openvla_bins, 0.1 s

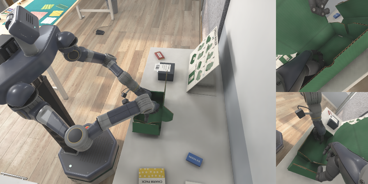R 56 132 1020, 5 76 65, 30 -63 71, 26, tips 15 17 107, 16 74 109, 7 43 70, -10 40 61, -22 40 55. L 55 87 1221, 16 69 70, -93 -14 35, 0, tips 33 -78 94, 28 -106 122, 5 -40 64, -10 -38 59, -22 -37 55. Base. Camera 973, -8 -67 -74

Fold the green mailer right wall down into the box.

125 135 117 141 130 124 66 128 128 128 128 128 128 128 128 129 128 128 128 128 128 128 128 128 128 128 128 128 0 128 128 128 128 128 128 128 128 128 128 128 128 128 128 128 128 128 128
